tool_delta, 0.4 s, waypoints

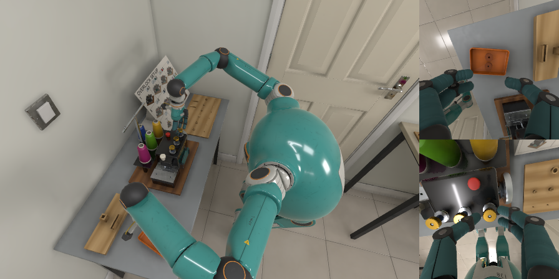R -114 728 705, 0 100 0, 34 0 94, 29, tips 0 -23 145, 12 22 146, -12 23 146. L -176 748 250, -1 100 0, -87 0 50, 50, tips 0 34 131, 12 -33 132, -12 -33 132. Base. Camera 918, 3 75 66, 100 -4 0

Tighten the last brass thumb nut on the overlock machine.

R501499463500500474522t500489500i500511500m500510500 L500500500500500500499t500500500i500500500m500500499 B500500500
